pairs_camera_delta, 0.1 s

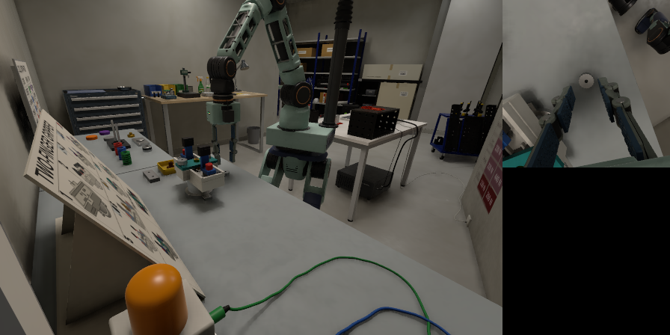R -90 -37 807, -1 92 39, 89 -17 43, 40. Base. Camera 349, 1 -92 -38

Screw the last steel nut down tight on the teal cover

position x=+0 y=+12 z=+5 rotation rx=-0.1 ry=+0.1 rz=+0.2 | base forward=+0 left=+0 turn_left=+0.0
